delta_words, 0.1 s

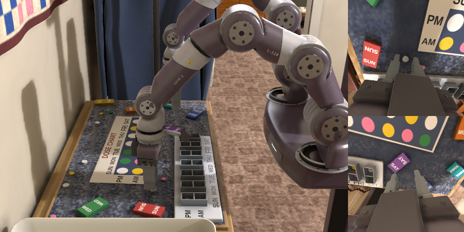R -1 578 1333, -1 100 0, -36 0 93, 41. L -58 641 964, -1 100 0, 12 0 99, 31. Base. Camera 1466, 0 43 90, 100 0 0

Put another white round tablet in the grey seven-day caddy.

R right 0 L down 1 tipaway 0 B500500500
